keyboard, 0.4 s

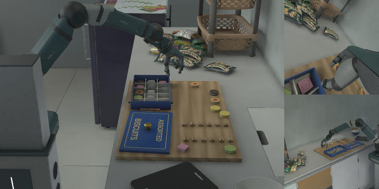R 135 698 1647, -2 100 3, 89 0 46, 28, tips 15 17 124, 15 77 125, 6 43 74. Base. Camera 783, 0 44 90, 100 1 0

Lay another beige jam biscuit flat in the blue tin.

> d74 f3 s6 k2 l1
